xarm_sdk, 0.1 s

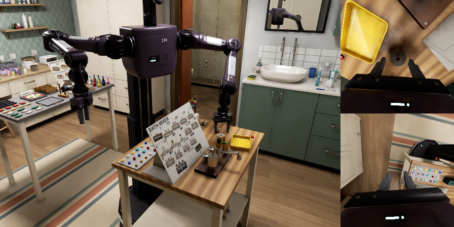R 205 -469 311, 0 0 -100, -64 77 0, 36. L 354 303 74, 0 0 -100, -50 -87 0, 65. Base. Camera 1338 -781 814, -75 53 -40, 58 81 -1
right.set_servo_cartesian([204.8, -468.5, 310.6, -179.9, 0.0, -140.4])
right.set_gripper_position(275)
left.set_servo_cartesian([354.5, 303.1, 74.0, 179.9, -0.2, -30.0])
left.set_gripper_position(500)
base.move(0.0, 0.0, 0.0)

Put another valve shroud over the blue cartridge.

right.set_servo_cartesian([204.9, -468.9, 310.3, -179.9, 0.0, -140.4])
left.set_servo_cartesian([354.3, 302.7, 71.5, 179.9, -0.2, -30.0])
